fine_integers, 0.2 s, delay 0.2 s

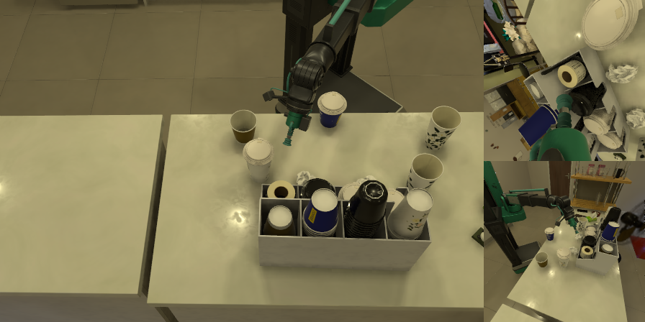R 366 -849 265, 22 -59 -78, -33 70 -63, 40. Camera 826 -1383 1337, -40 33 -85, 69 72 -5
36581,-84896,26522,-5970,28059,-10094,4000

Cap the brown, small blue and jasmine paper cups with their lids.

42459,-84537,26898,-6195,29262,-6283,4000
